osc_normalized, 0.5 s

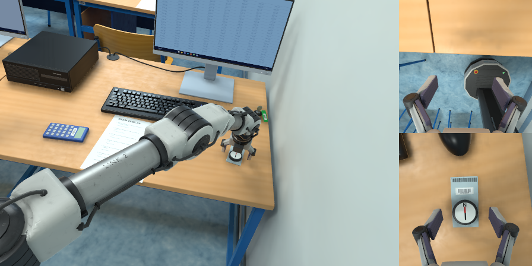R 697 -640 786, 34 -6 -94, -17 -99 0, 84. L 493 278 870, 0 0 -100, 0 -100 0, 96. Camera -113 -499 1543, 76 0 -65, 12 -98 14

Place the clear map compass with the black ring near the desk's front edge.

[0.003, -0.004, -0.016, 0.003, 0.005, 0.001, 0.08, 0.000, 0.000, 0.000, 0.000, 0.000, 0.000, -1.00]
